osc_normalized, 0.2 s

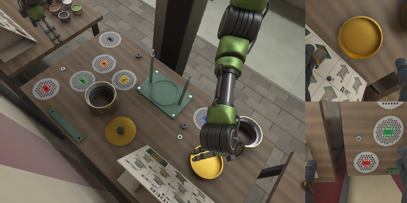R 340 -477 239, 0 0 -100, 30 95 0, 126, tips 0 -75 146, 12 74 147, -12 74 147. L 559 340 163, 0 -1 -100, -42 91 -1, 126, tips 0 75 145, 12 -74 147, -12 -74 147. Base. Camera 789 146 851, -45 -12 -89, -35 93 6

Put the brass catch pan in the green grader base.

[0.008, -0.011, -0.008, 0.000, 0.000, 0.000, -1.00, 0.000, 0.000, 0.000, 0.000, 0.000, 0.000, 0.000, 0.000, 0.000, 0.007, -0.010, 0.000, 0.000, 0.000, 0.000, -1.00, 0.000, 0.000, 0.000, 0.000, 0.000, 0.000, 0.000, 0.000, 0.000, 0.000, 0.000, 0.000]
